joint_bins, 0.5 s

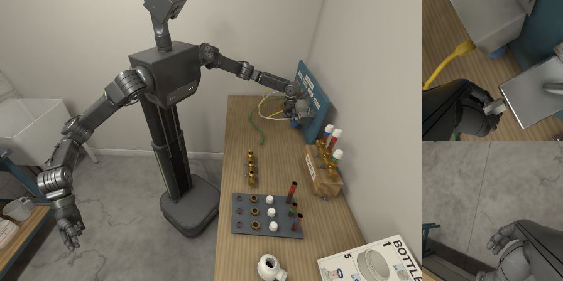R joints -47 42 58 104 60 -59 145, 306 -652 1116, 94 -10 -32, -34 -34 -88, 33, tips 13 16 104, 20 62 105, 6 62 105, -8 34 56, -18 33 50. L joints 27 57 -27 65 66 -72 129, 520 501 994, 57 -44 -69, 47 -51 72, 0, tips 13 -42 101, 20 -46 104, 4 -33 99, -9 -34 53, -17 -33 47. Torso joints 929. Base. Camera 799 -543 1723, -51 55 -66, 76 65 -5

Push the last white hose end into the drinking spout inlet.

128 128 128 128 128 128 129 105 128 128 128 128 128 128 128 128 128 128 128 128 128 128 128 142 123 122 112 130 122 117 0 128 128 128 128 129 127 128 128 128 128 128 128 128 129 127 128 128 128 128
